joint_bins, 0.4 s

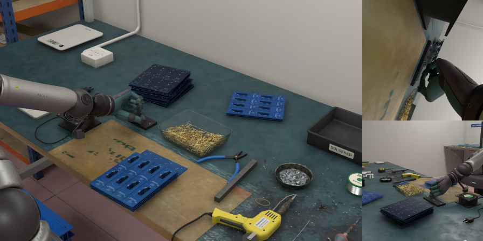R joints -78 61 -63 102 23 -5 -39, 625 201 24, 60 -65 -46, 70 71 -10, 0, tips 18 40 106, 20 50 107, 6 44 68, -10 41 60, -21 40 55. Torso joints 474. Base. Camera -263 -746 821, 63 57 -53, 67 -74 -1

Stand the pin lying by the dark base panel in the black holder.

128 128 128 128 128 128 128 0 128 128 128 128 128 128 128 128 128 128 128 128 128 128 128 128 128 128 128
